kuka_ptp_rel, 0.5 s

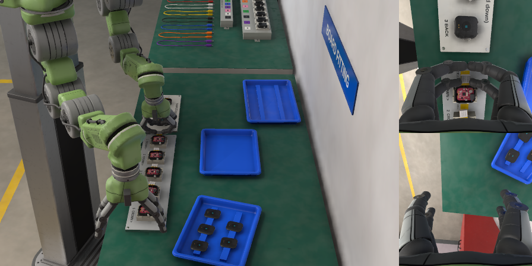R joints 40 15 73 30 106 164 37, 465 -519 988, 0 0 -100, 87 49 0, 126, tips 18 -74 147, 18 74 147, -18 74 147, -18 -74 147. L joints -46 -61 85 79 100 160 -8, 250 80 834, -5 28 -96, 94 34 5, 0, tips 18 10 128, 18 -5 127, -18 -14 131, -18 15 131. Torso joints 674. Base. Camera 973 -1352 1883, -31 77 -55, 93 37 0

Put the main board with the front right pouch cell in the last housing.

L: GRIP(29.2)
L: SET_thumb({thumb_x 0.0, thumb_y 12.9, thumb_z 3.5})
L: SET_index({index_x 0.0, index_y -18.6, index_z 4.2})
L: SET_middle({middle_x 0.0, middle_y -18.3, middle_z 5.6})
L: SET_ring({ring_x 0.0, ring_y 17.9, ring_z 4.7})
